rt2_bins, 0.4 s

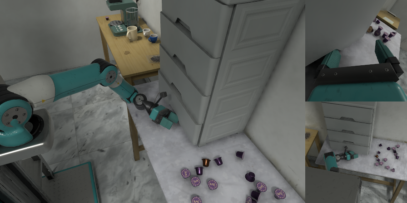R 789 -83 22, 57 -81 -16, -66 -57 49, 94. Camera 476 -636 748, 26 68 -69, 93 -36 0

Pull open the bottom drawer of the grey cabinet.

0 89 127 128 128 128 128 0
